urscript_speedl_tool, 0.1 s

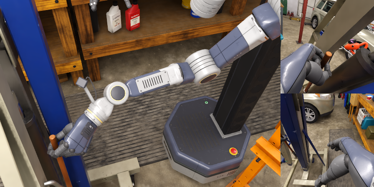R -97 506 779, 6 76 -64, -100 5 -4, 96, tips 15 -12 123, 21 106 124, 4 106 125, -13 107 122, -28 104 102. L -250 664 338, -86 49 -13, -5 18 98, 0, tips 18 -44 107, 19 -53 109, 6 -45 61, -10 -43 56, -22 -42 51. Camera 1658, 0 78 62, 100 0 0

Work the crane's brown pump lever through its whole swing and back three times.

speedl(in_tool([0.000, 0.000, 0.000, 0.00, 0.00, 0.00]), a=5) # right
rq_move(0) # right
set_thumb([0.000, 0.000, 0.000]) # right
set_index([0.000, 0.000, 0.000]) # right
set_middle([0.000, 0.000, 0.000]) # right
set_ring([0.000, 0.000, 0.000]) # right
set_little([0.000, 0.000, 0.000]) # right
speedl(in_tool([0.019, -0.007, 0.034, -0.03, -0.15, -0.04]), a=5) # left
rq_move(255) # left
set_thumb([0.000, 0.000, 0.000]) # left
set_index([0.000, 0.000, 0.000]) # left
set_middle([0.000, 0.000, 0.000]) # left
set_ring([0.000, 0.000, 0.000]) # left
set_little([0.000, 0.000, 0.000]) # left
